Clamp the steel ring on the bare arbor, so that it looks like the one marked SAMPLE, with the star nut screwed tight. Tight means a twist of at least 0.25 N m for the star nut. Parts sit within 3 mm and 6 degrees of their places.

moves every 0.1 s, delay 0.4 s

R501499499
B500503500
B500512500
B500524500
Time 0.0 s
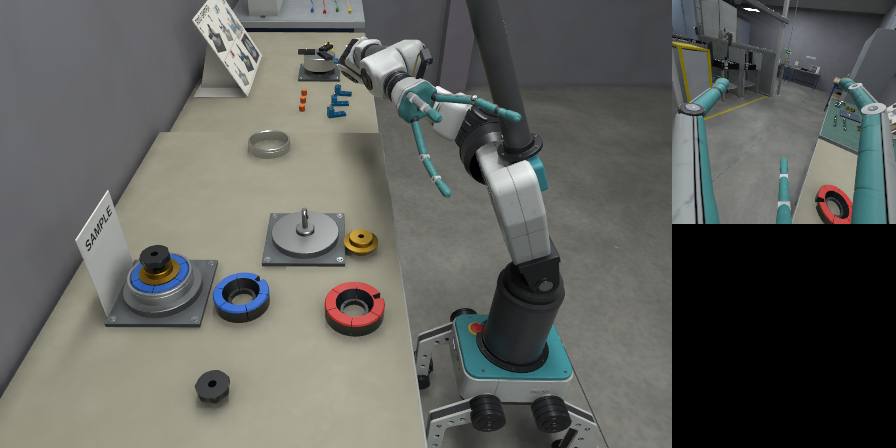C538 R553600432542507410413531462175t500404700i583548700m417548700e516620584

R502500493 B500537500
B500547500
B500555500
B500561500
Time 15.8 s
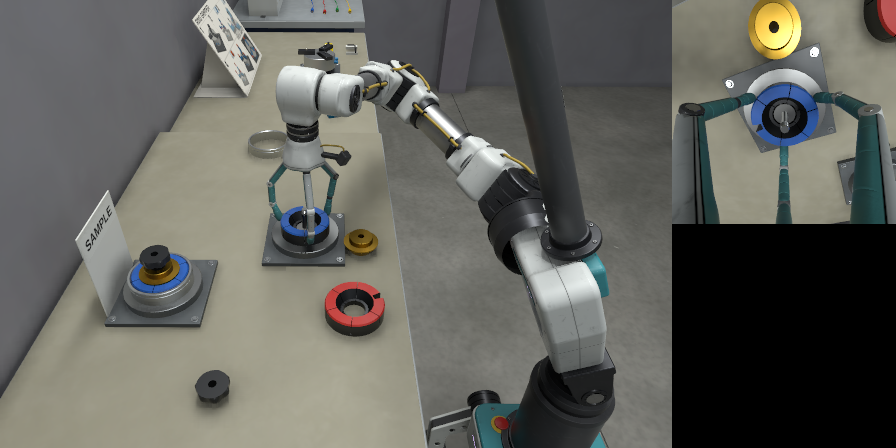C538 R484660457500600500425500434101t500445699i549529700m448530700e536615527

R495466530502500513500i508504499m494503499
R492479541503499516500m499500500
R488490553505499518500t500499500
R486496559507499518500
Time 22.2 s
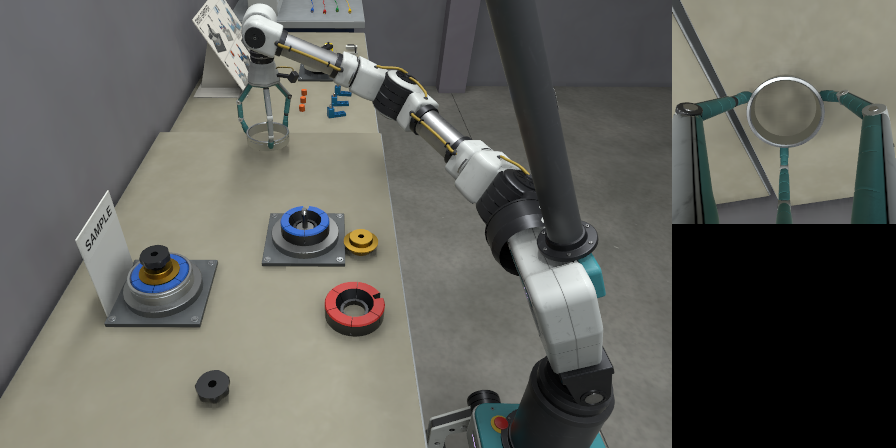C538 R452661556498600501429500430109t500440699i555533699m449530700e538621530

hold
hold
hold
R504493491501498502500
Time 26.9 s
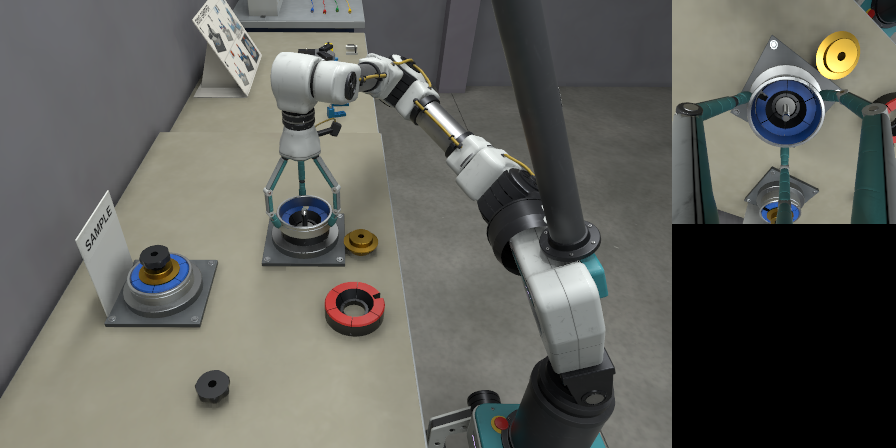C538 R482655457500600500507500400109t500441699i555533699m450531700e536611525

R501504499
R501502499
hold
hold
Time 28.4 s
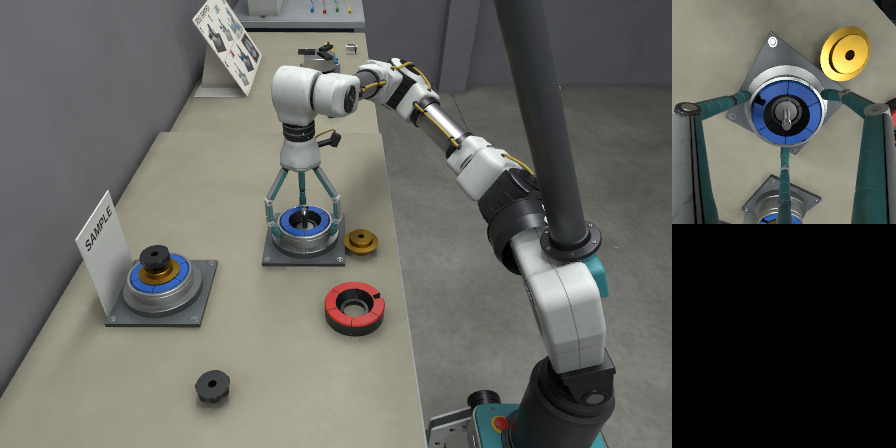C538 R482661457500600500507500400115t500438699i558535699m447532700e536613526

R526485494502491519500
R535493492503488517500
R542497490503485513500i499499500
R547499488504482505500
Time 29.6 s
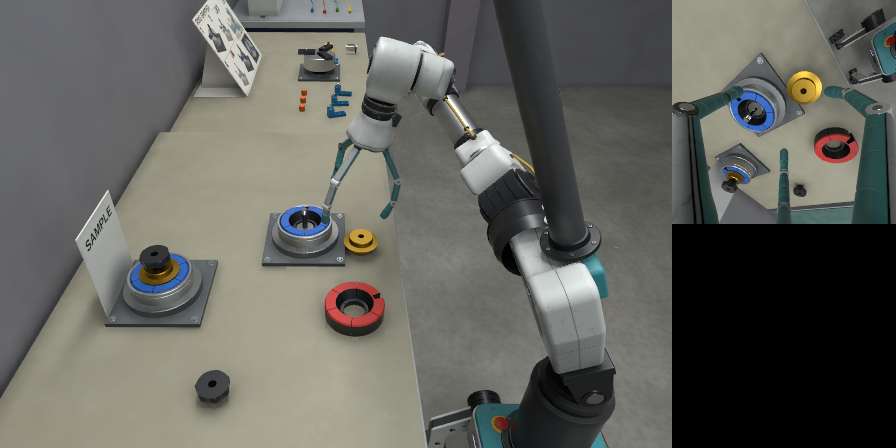C538 R507645451478598500541509409135t500426700i564537699m436537700e550607532

hold
hold
hold
hold
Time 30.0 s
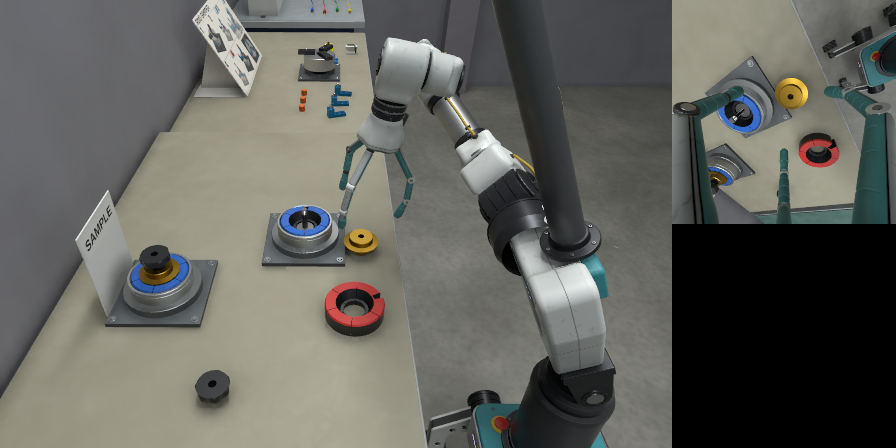C538 R512646450481598499547509412135t500426700i564537699m436537700e550606531

R501499499
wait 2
R501501499500500498500t500504500i494497501m504498500
R500504499500500496500t500510500i489494501m509495500
R500509499500500494500t500511500i489494500m510494500
R499514499501500492500t500510500i491495500m510494500
R500519499501500490500t500511500i490494500m510494500
R500525499501500489500t500511500i490494500m510494500
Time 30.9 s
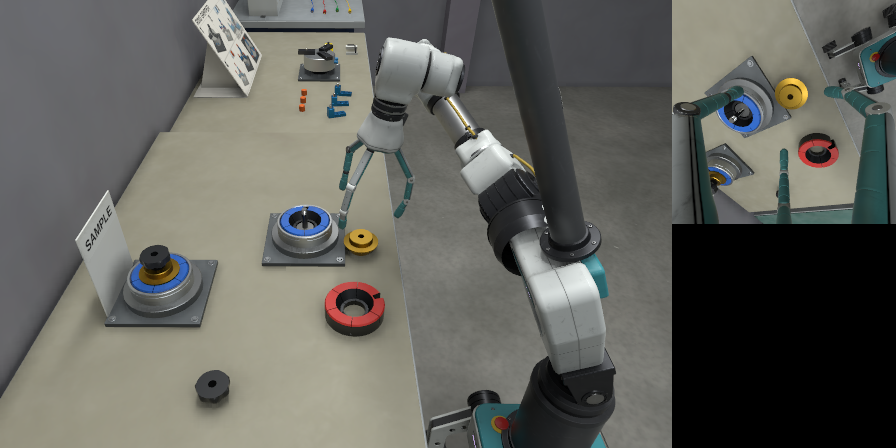C538 R512646450482598499548508413133t500427700i563536699m437537700e550606531

R500528499500500491500t500511500i490494500m510494500
R500529499500500493500t500511500i490494500m510494500e497515505
R500526499t500510500i496497500m504498500e500512505
R501521499t500505500i496498500m504497500
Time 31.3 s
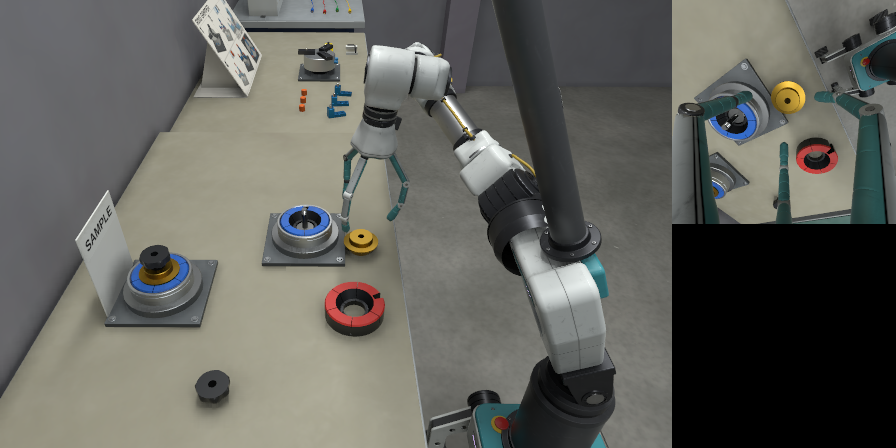C538 R512650450490600500548505413102t500442700i549528700m450529700e547608531

R501515499t500503499i496498499m504497499
R501510499t500507498i488494498m512493498
Rt500502500i498499500m502499500
R501501499t500498501i503502501m498502501
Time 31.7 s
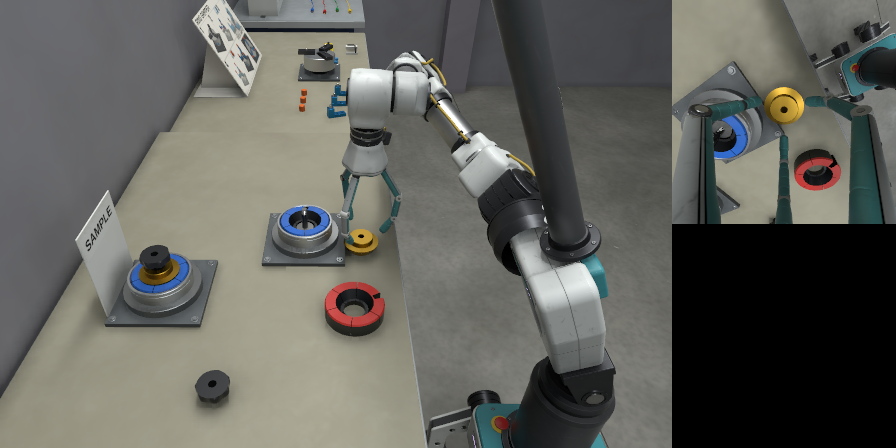C538 R512660450500600500549500413074t500457700i537521700m462522700e545611531

Rt500497501i506503501m495503501
hold
hold
hold
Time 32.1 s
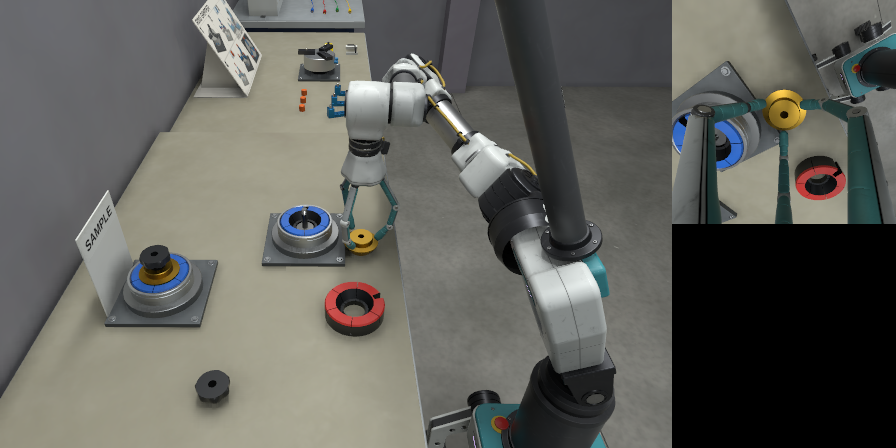C538 R512664450500600500549500413058t500463699i529517698m470517698e545613532

Rt500506500i495497500m505497500
Rt500512500i490494500m510494500
Rt500512500i489494500m511494500
Rt500511500i490494500m510494500
Rt500507498i493496498m507496498
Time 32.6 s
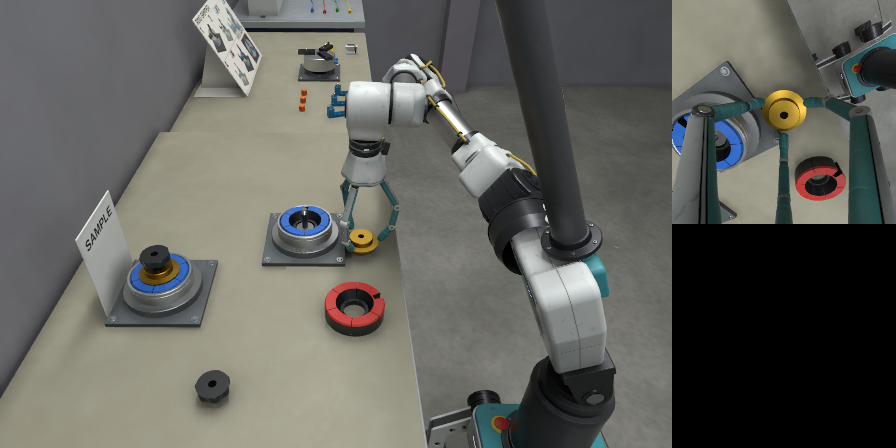C538 R512664450500600500549500413067t500460700i535520700m465520700e545613532

Rt500518494i479488492m519489493
Rt500528489i466480485m532481485
Rt500530489i464479484m534480484
R501495499t500528490m534481485
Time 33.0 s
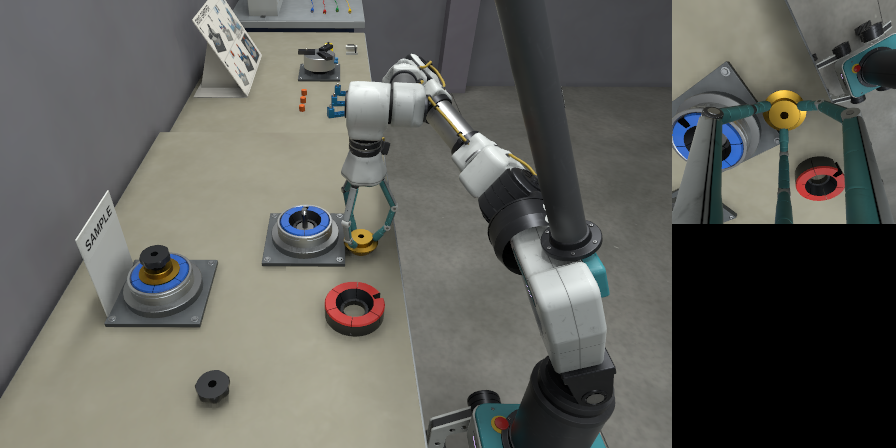C538 R512664450500600500549500413044t500471700i525515700m476514700e545613532

R501489499i465478484
R501477499t500527491i465477484
R501461499m535482485
R500452499
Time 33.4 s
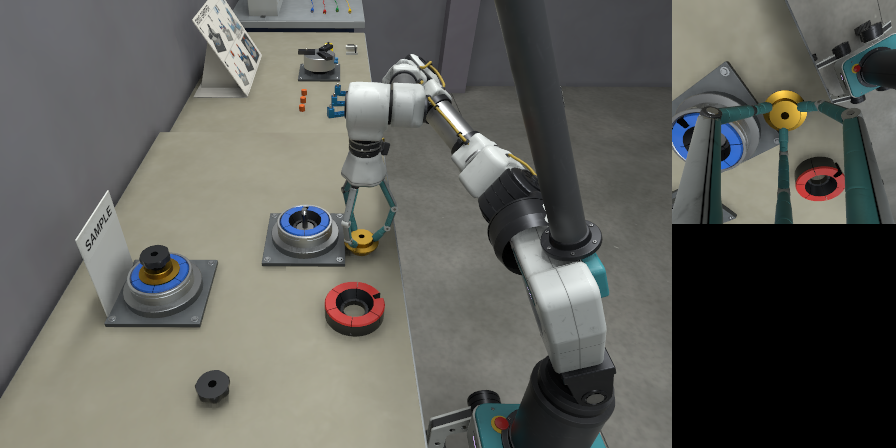C538 R512665450500600500549500413041t500474698i524515699m477512699e545613532

R497448499500499501500
R495454500500498501500e499485493
R494463500500497501500e500487494
R496474500
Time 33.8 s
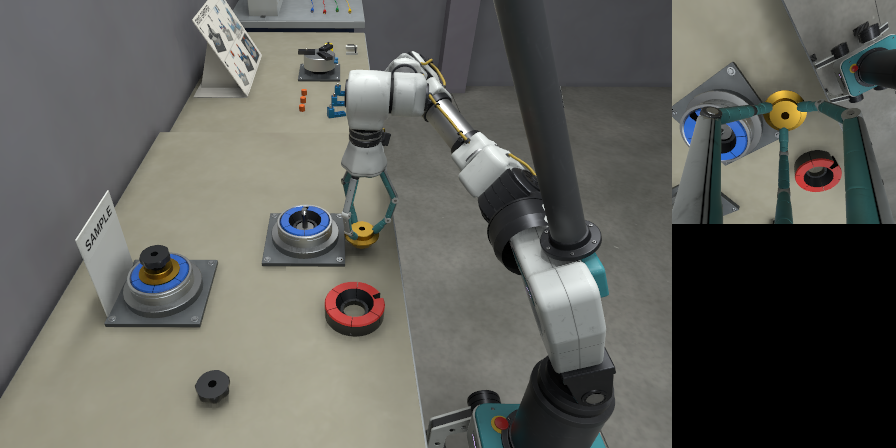C538 R512657450500600500549500413041t500474698i524515699m478513699e545611531

hold
R500492499
hold
hold
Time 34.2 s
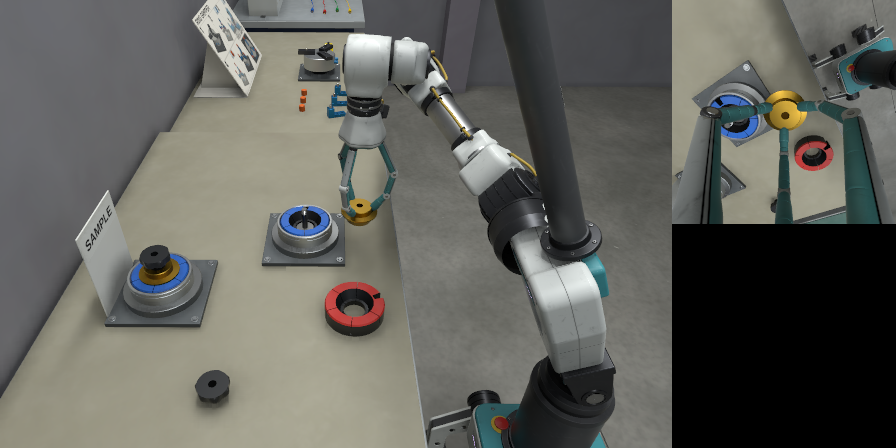C538 R511645451499600500550500413041t500474698i524515699m478513699e545606528

hold
R496493500500498501500t500526492i464476483m535483485
R490489502501496502500
R483484503501494503500
R475482505501491503500
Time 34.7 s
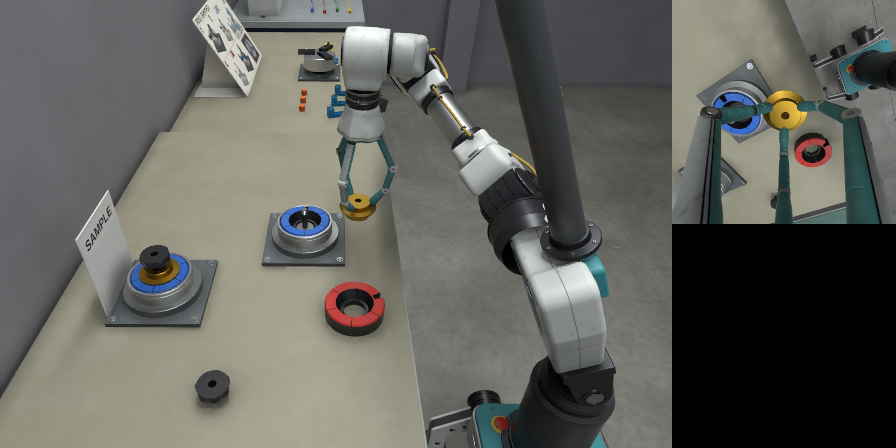C538 R510642451499600500551500414041t500474698i524515699m478513699e544604528

R462485508501487503500
R450490510501483501500e482509493
R447495511501482499500e483505491
R452499510501484497500e486500490
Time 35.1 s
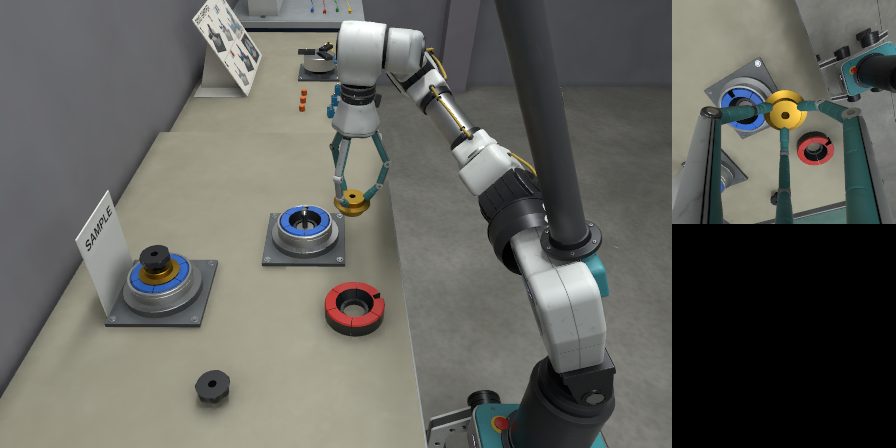C538 R506639452497600500555502416041t500474698i525514699m478514699e543604527

R466502507501488497500
R479504504500492498500
R490505501500496499500
R497504500
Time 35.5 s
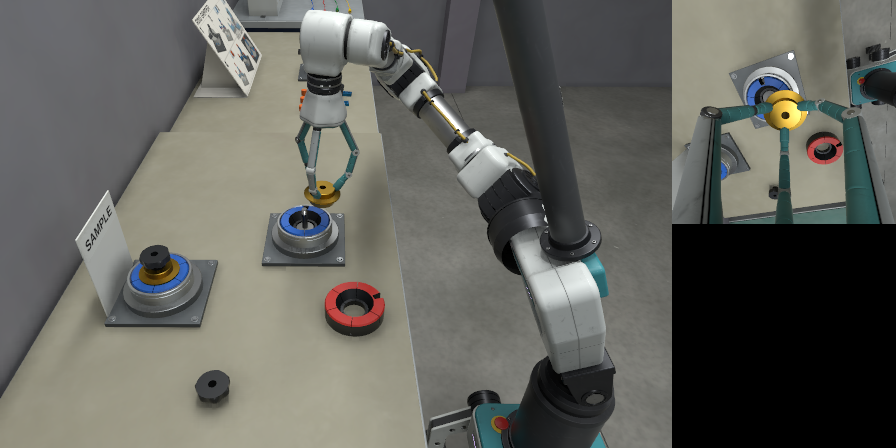C538 R490637455497600500569502428041t500474698i525514699m478514699e538605524

R500502499i463478483
hold
hold
hold
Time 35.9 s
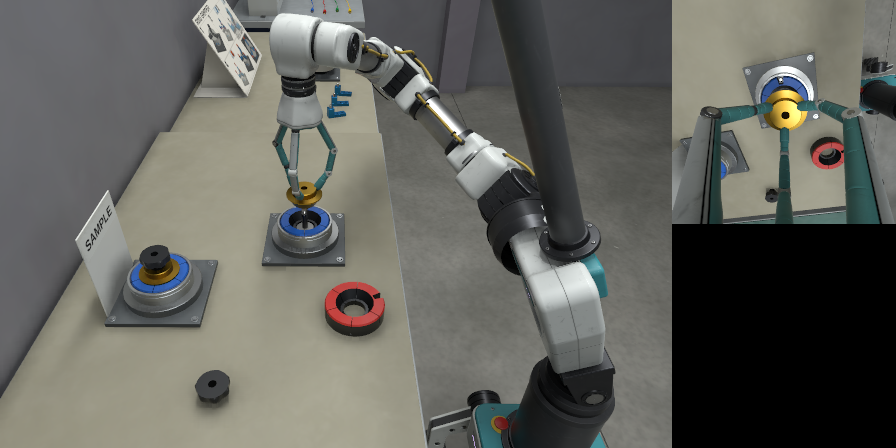C538 R482639457500600500575500434041t500474698i525514699m478514699e535605522

hold
R502501498
R502505497
R502509498
R502509498
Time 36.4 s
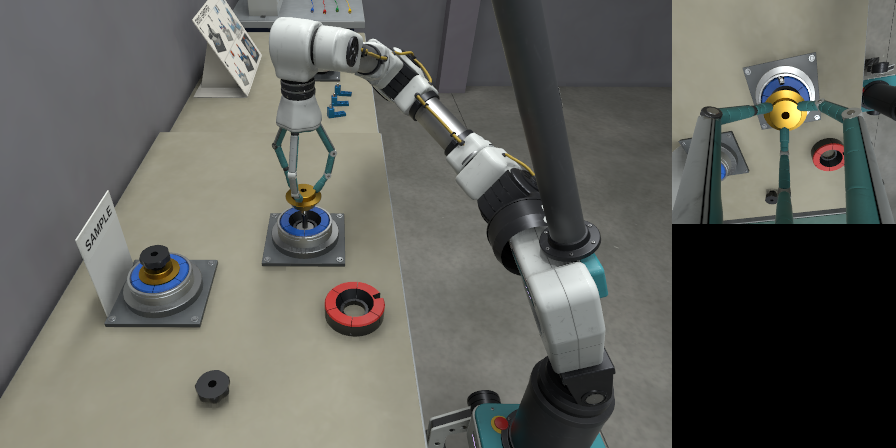C538 R482640457500600500575500434041t500474698i525515699m478514699e534606522

R501510499
R501510498t500525492i462477482
R501510499
R502509499
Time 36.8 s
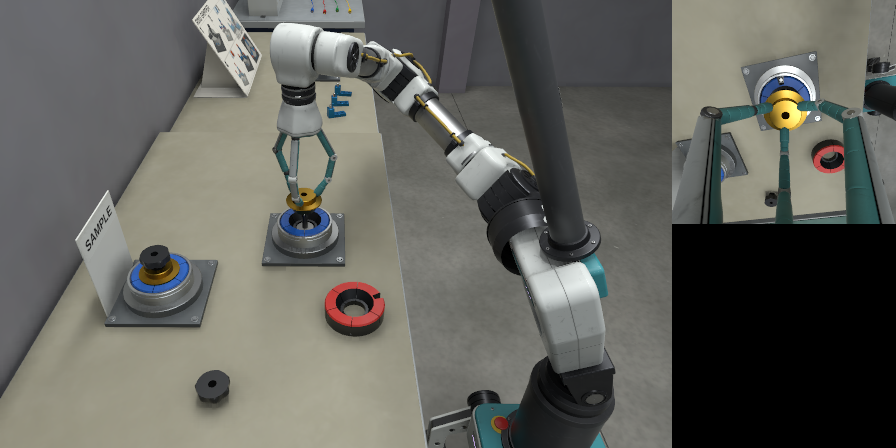C538 R482643457500600500576500434041t500474698i525515699m478514699e534607522

R502509499e502506504
R501509499e502506504
R501509499e502506504
R501509499e500506503
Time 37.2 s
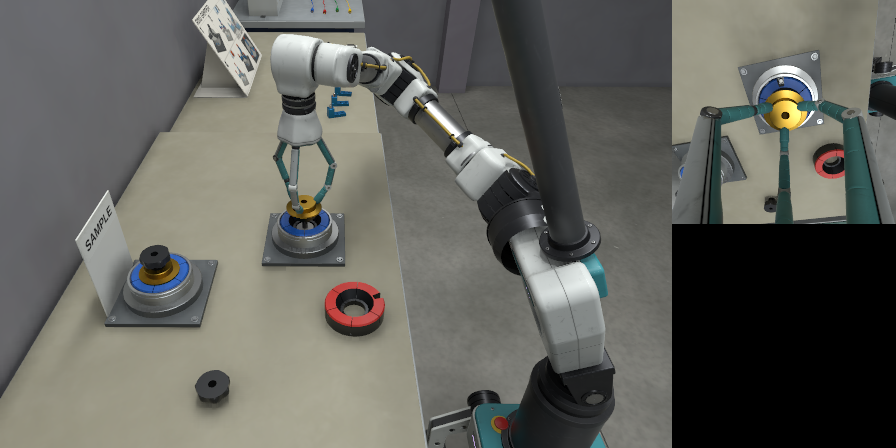C538 R482648457500600500575500434041t500474698i525515699m478513699e534609523

R502507499
R501506498
R501503498t501525493m535484485
R502501498
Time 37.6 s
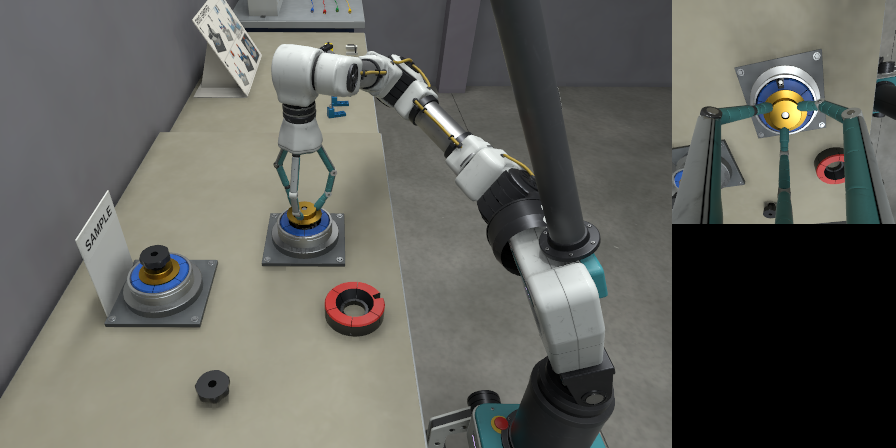C538 R482652457500600500575500434041t500474698i525515699m478513699e535611525

R502499499
Rt501525492i463478483
hold
hold
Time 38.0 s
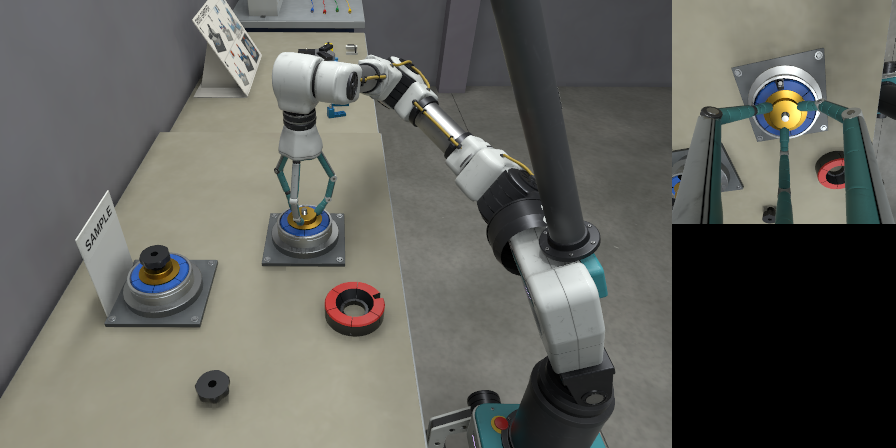C538 R482655457500600500575500434041t500474698i525515699m478513699e535612525

R501501499t500513497i480489493m518492494
Rt500500501i500500501m500500501
Rt500499500i501500500m499500500
R501499499t500499500i501500500m499501500
R501495499t500499499i501501499m499501499
R501487498t500498500i501501500m498501500
R501474494500500502500t500490500i507504500m491505500
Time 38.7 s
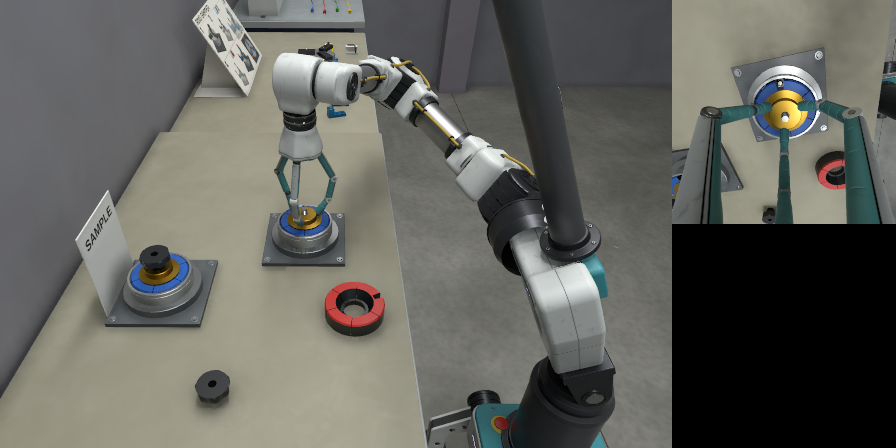C538 R482655457500600500575500434043t500473699i525515699m477514699e535612525

R499465489500500504500t500485501i511506501m487507501
R497464478500500509500t500486501i511506501m487507501e494482487
R494470467500500513500i507504500e494483487
R490481454498500517500e491485485
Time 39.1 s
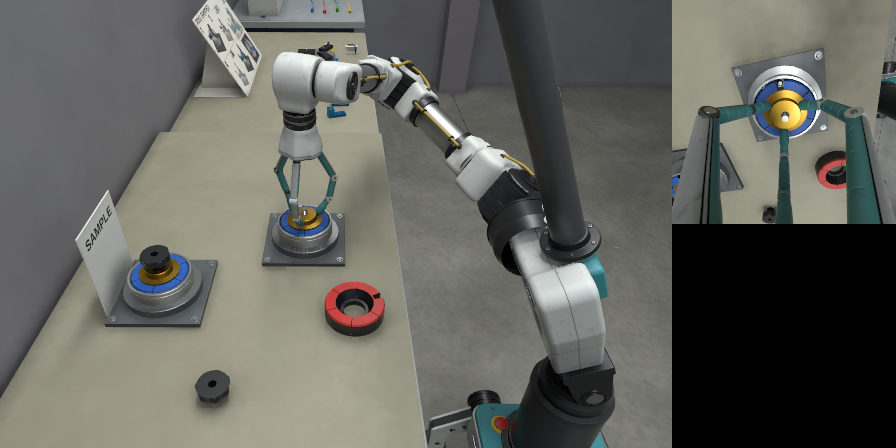C538 R482654457500600500575500434047t500470698i527516699m475515699e535612525

R487490444497500519500e487489483
R484496438495500518500e482493480
R483499434494499516500e479493476
R482499433493499511500
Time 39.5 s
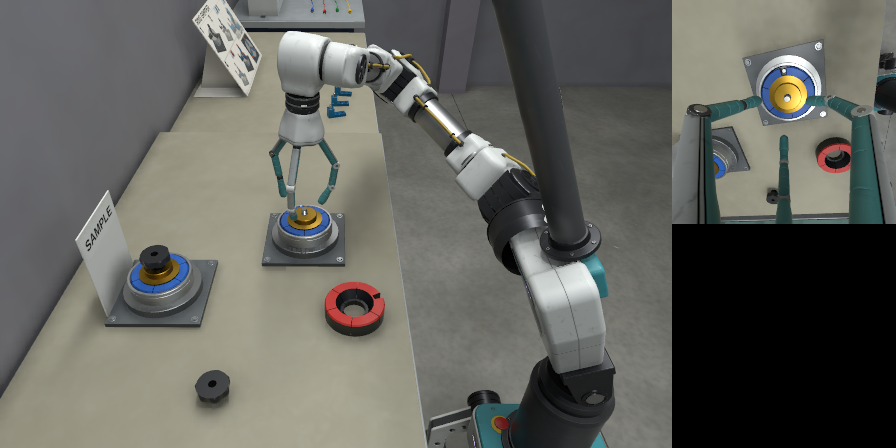C538 R481644451491600500575506434078t500454700i539523700m461523700e533606521

R482499433493499506500
R480499433494499503500
R479500434494499501500e471495457
R479499434495499501500
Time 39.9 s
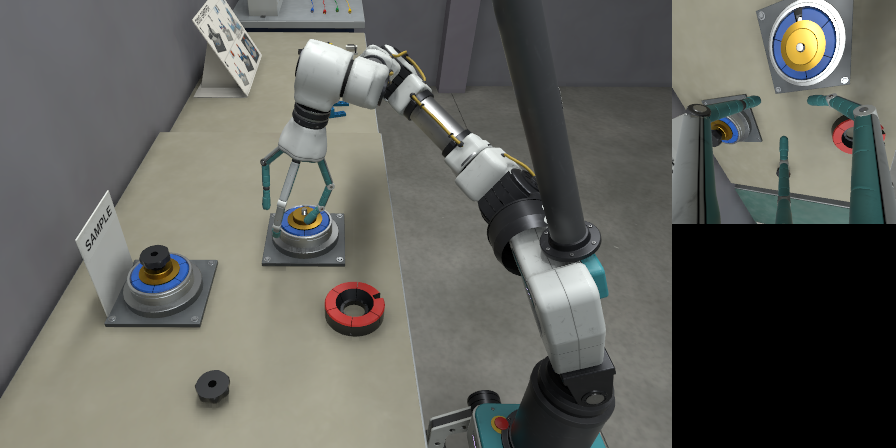C538 R474641432472596496573518434080t500453700i541523699m460523700e528602514

R480499434495499500500
R480501433495499500500
R479503433494499500500e477502451
R480507435495499501500e480503453
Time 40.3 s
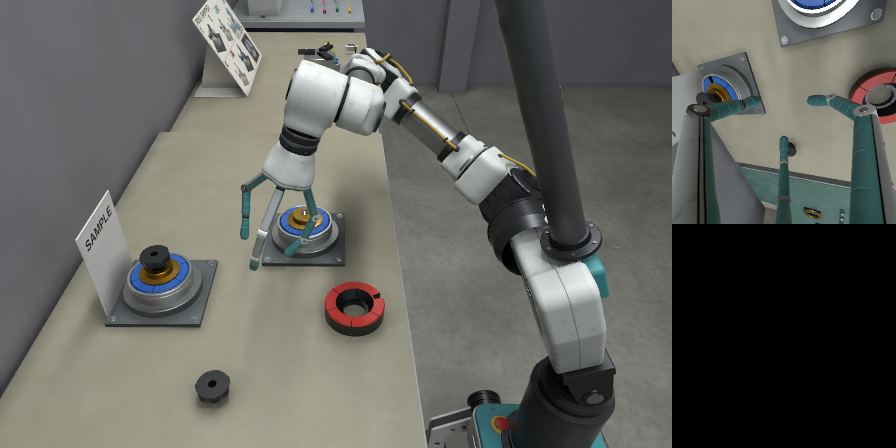C538 R467641409467594489572518433080t500453700i541523699m460523700e518599500

R481511437495499501500
R483514443
R485514450
R490510463498500501500
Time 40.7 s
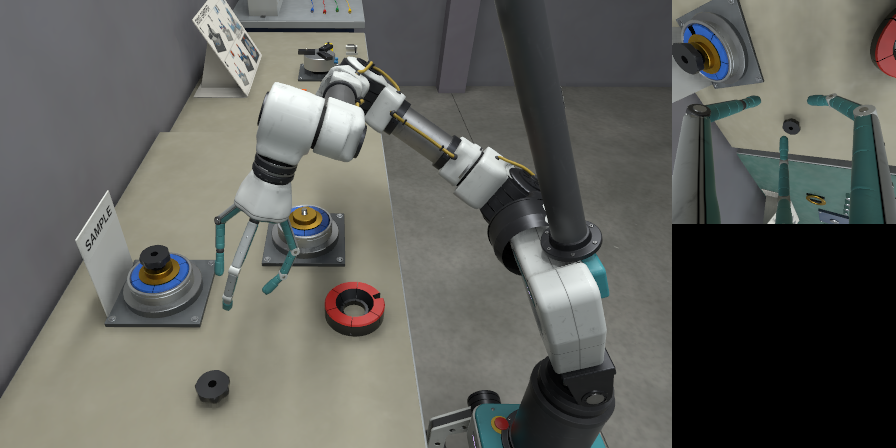C538 R461642390468594485573514433080t500453700i541523699m460523700e509598483

R494506475
R497502487
hold
hold
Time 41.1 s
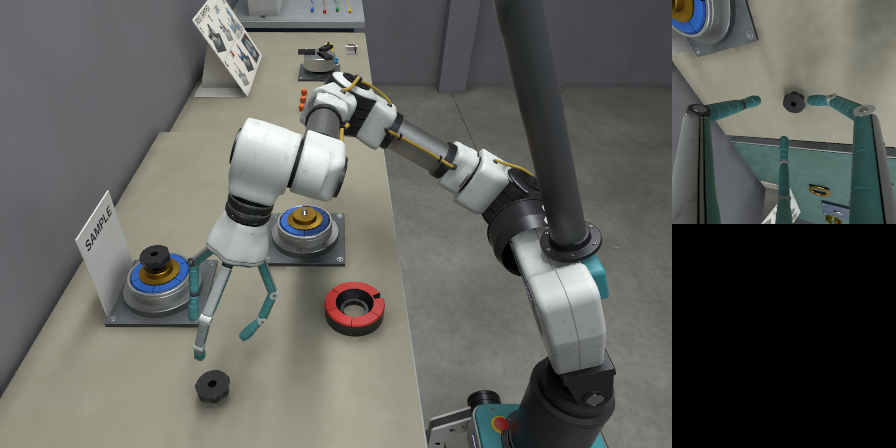C538 R453646368468593480574511433080t500453700i541523699m460523700e504600467

hold
hold
R501499498502500497500
R500499498505500493500
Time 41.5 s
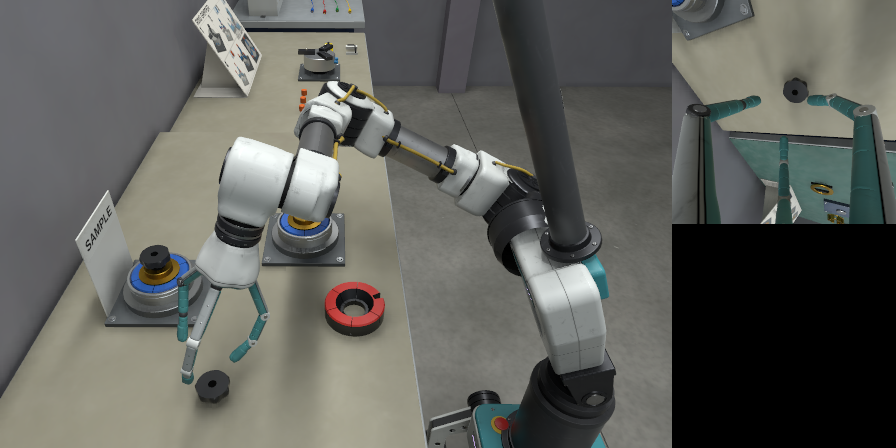C538 R451648361468592479574510433080t500453700i541523699m460523700e502601462

R499503497508500488500e498499470
R498507496511500484500
R498515496513500481500
R498522496513500481500
R499528497511500484500
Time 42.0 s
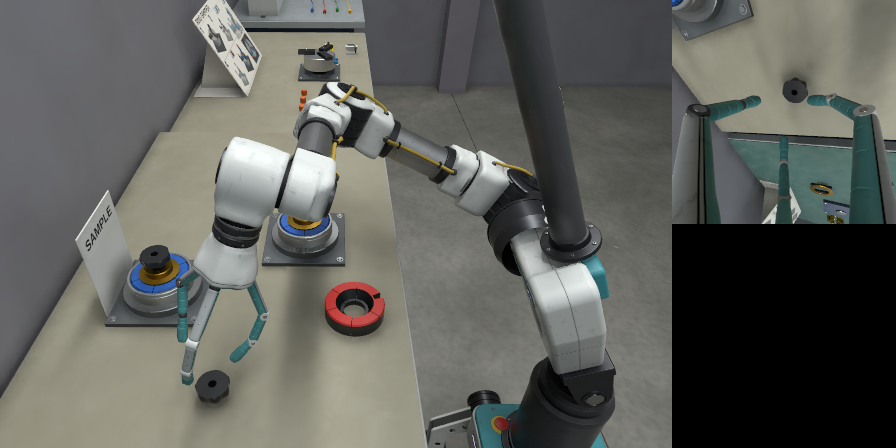C538 R452648361470594481574509433080t500453700i541523699m460523700e502601460

R500531498507500489500
R501530499504500494500e495516488
R501526500
R501520500
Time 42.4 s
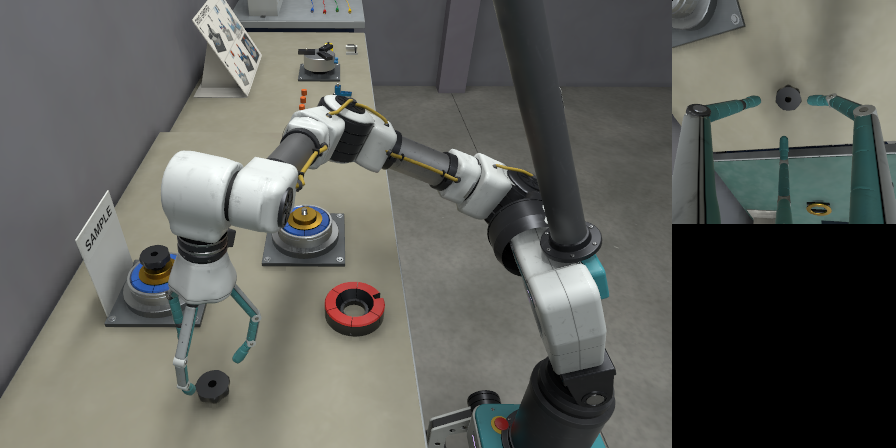C538 R452653361490599493575503434080t500453700i541523699m460523700e502602445

R501513499
hold
hold
hold
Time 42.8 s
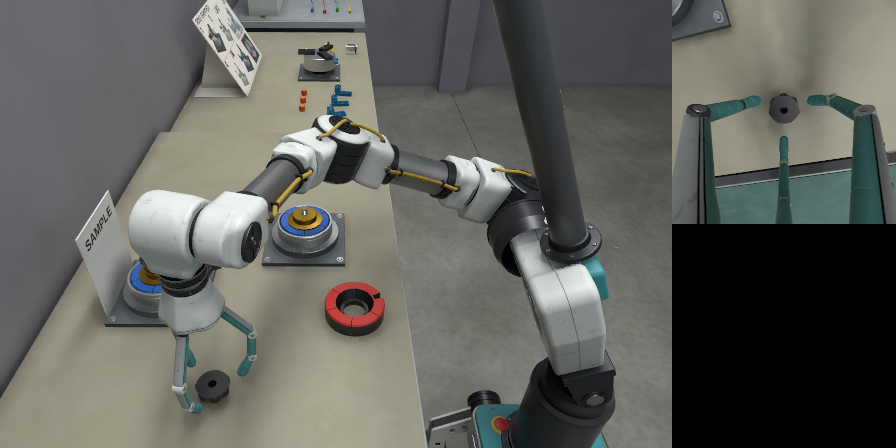C538 R452663361500600500575500434080t500453700i541523699m460523700e500607439

hold
hold
Rt500503500i498499500m503499500
Rt500508500i493496500m507496500
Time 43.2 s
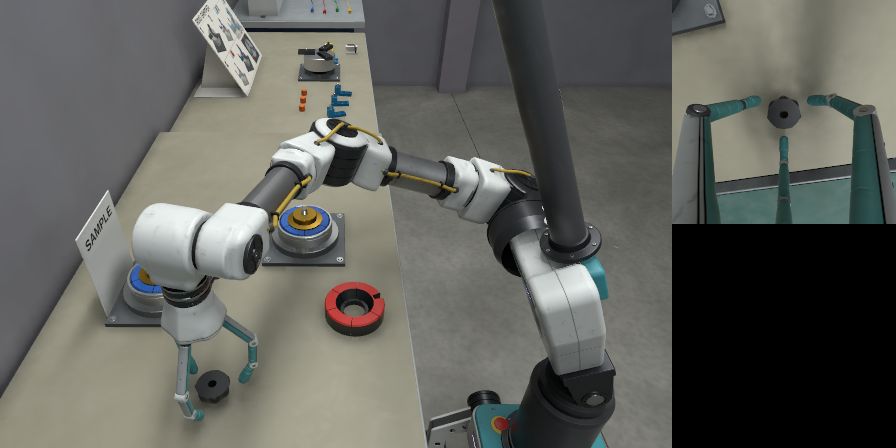C538 R452666361500600500575500434080t500453700i541523699m460523700e499608440

Rt500512500i490494500m510494500
Rt500512500i490494500m510494500
Rt500512500i490494500m511494500
Rt500505500i490494500m509495500
Rt500507498i490494498m510494497
Rt500518494i477487492m523487491
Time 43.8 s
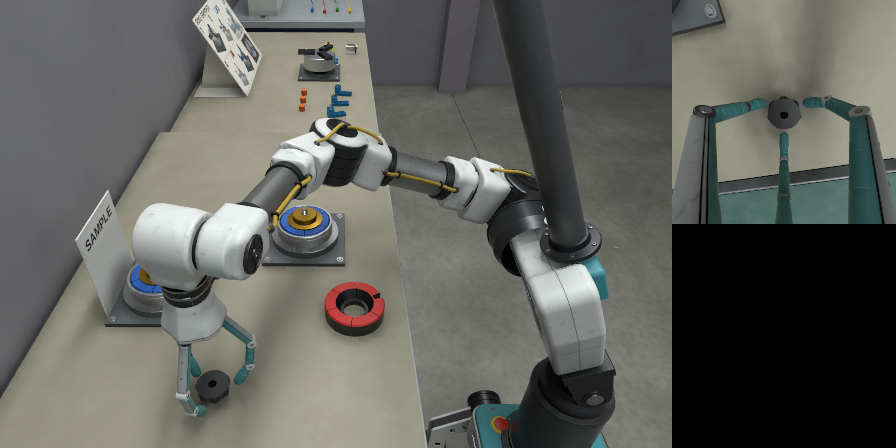C538 R452666361500600500575500434061t500464700i532519699m468518700e499608440

Rt500530489i464480484m535480484
Ri464479485
R502498499t500528491i465478485m534478485
R502493499
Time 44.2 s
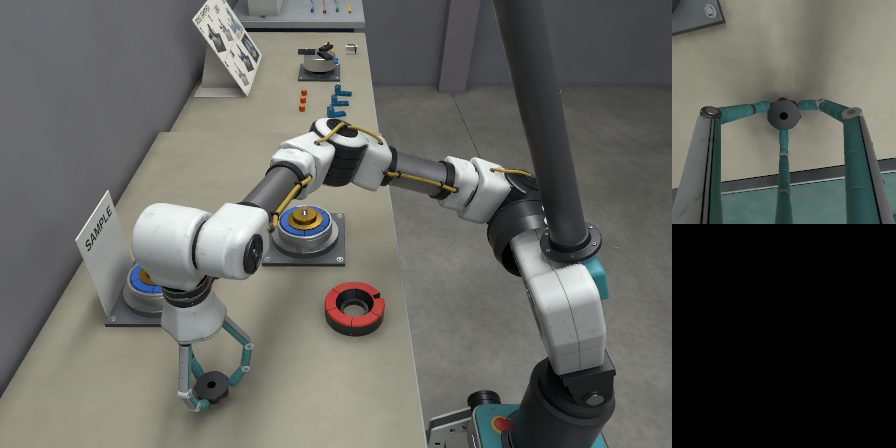C538 R452666361500600500575500434047t500470700i527515700m475514700e499608440

R502485500
R503471504499499502500
R505459510498497505500e506482513
R508454517496496508500e507479530
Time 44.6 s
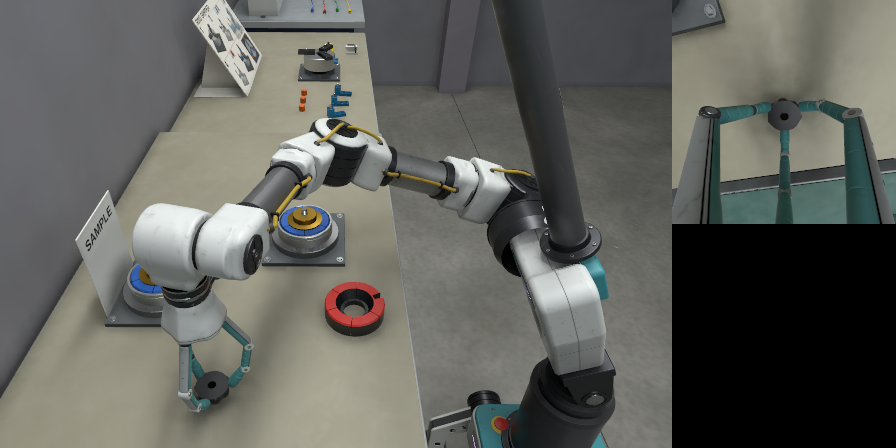C538 R452666361500600500575500434044t500473698i525516699m477515699e499608440

R510457522495495509500e507480538
R510465521495495509500e506486539
R509473517496496507500e505491532
R506483510t500527492i466477485m533477485e503495518
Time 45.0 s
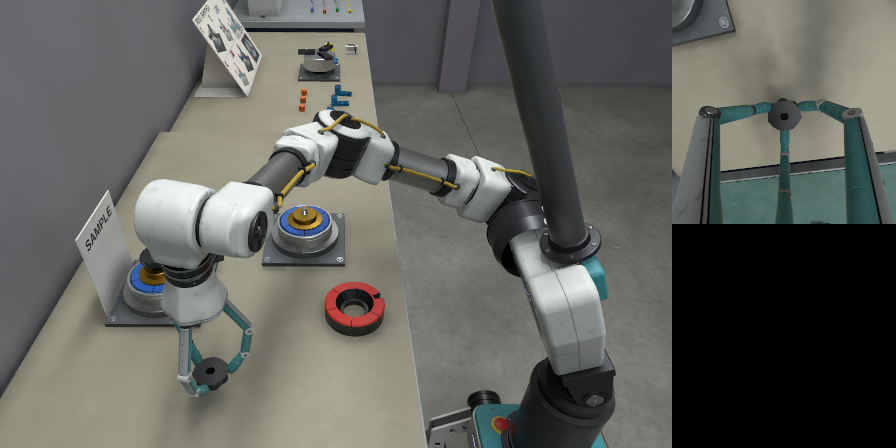C538 R452657363497600498576501435044t500473698i525516699m477515699e500605441

hold
hold
hold
hold
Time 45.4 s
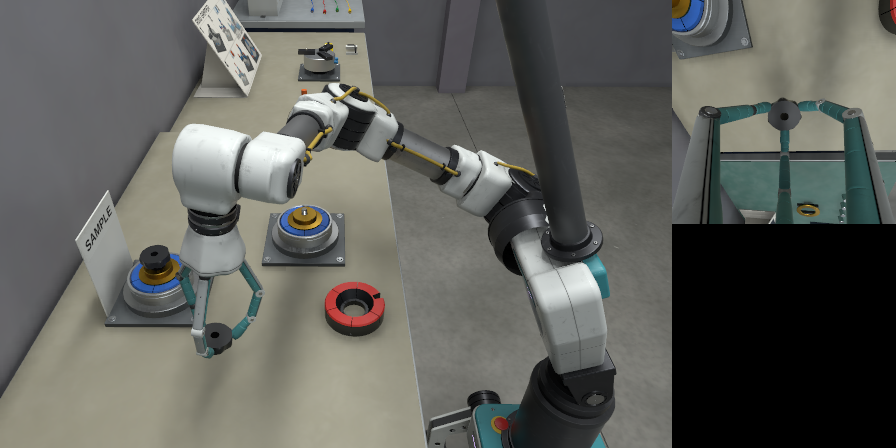C538 R455646370487599492579506439044t500472698i525516699m477515699e503599454

hold
R504496506499498503500
R507491514499496505500
R511485525498494509500i466476484m532476485
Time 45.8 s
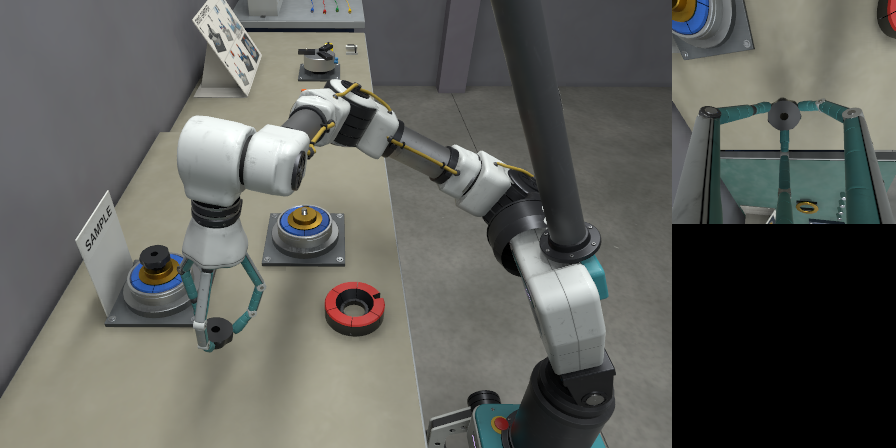C538 R455645370487599492580506440044t500472698i525515699m477515699e504598456

R514482533497493511500
R518485545498490513500e514502564
R522489556499488514500e518505571
R524494563503486511500e523508572
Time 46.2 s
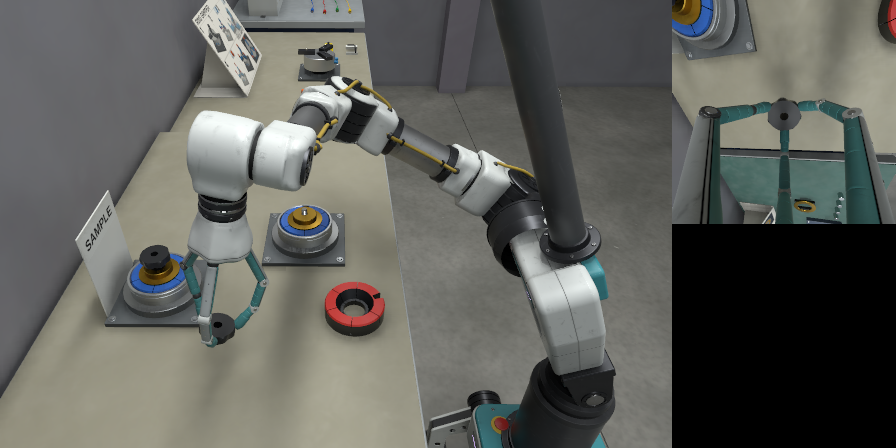C538 R456643373484598491581508442044t500472698i525515699m477515699e504597459

R524497566506486508500e524510565
R523499566509485504500e524512557
R523499565510486502500e526512553
R524499565510486501500i468476485e526513548
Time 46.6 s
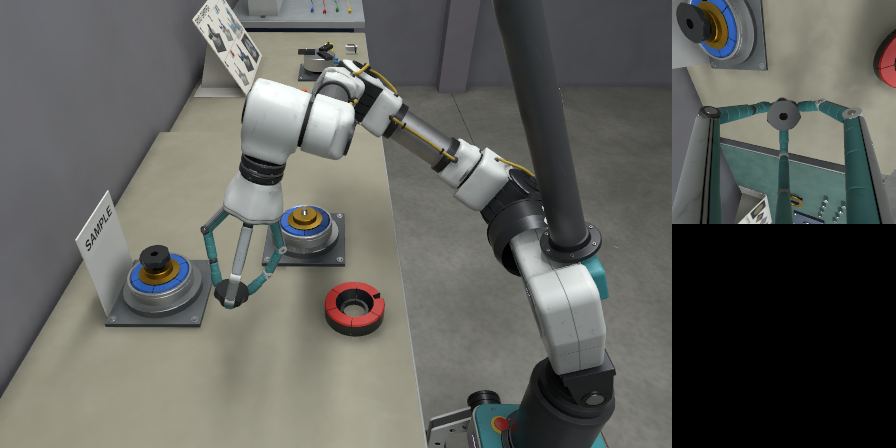C538 R460639388470594486585519451044t500472698i525515699m476514699e508597478

R523499565511486500500e529512546
R522498565511485496500
R521498564512485492500
R520498563511485487500e521512528
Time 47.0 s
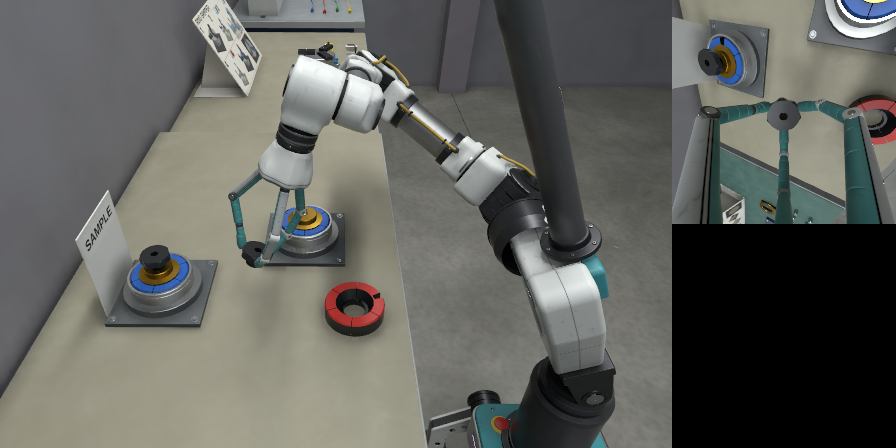C538 R467638408467593488590528465044t500471698i525515699m476514699e517600499

R518498560510486484500e522503522
R516498555507487482500e520501518
R514500548505489481500e515503514
R510504537503491484500e510504510
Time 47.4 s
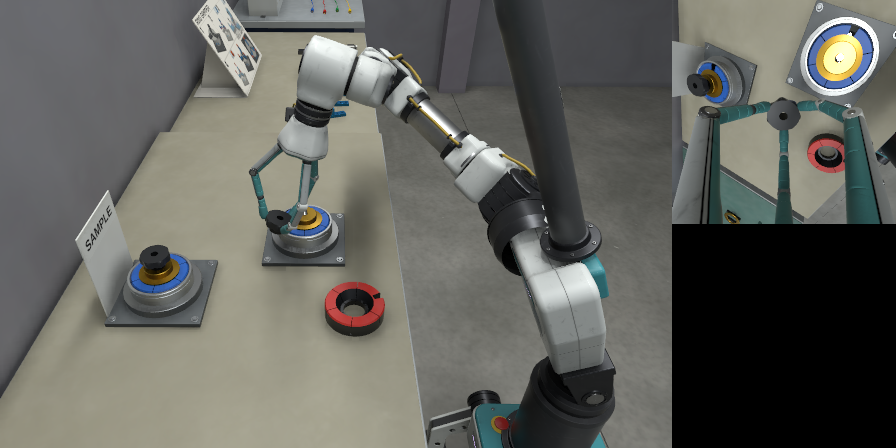C538 R475639433472596495595527487044t500471698i525514699m476514699e526604513

R507507525502494489500e511501509
R505507513501496494500e508500506
R503505505
R501504501
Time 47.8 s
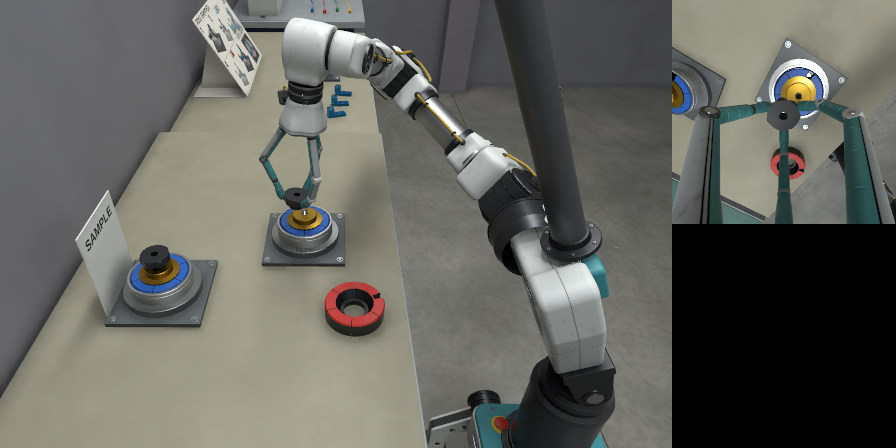C538 R481639450490599499599510501044t500471698i525514699m477514699e533605520

hold
Ri468475485m531476485
hold
hold
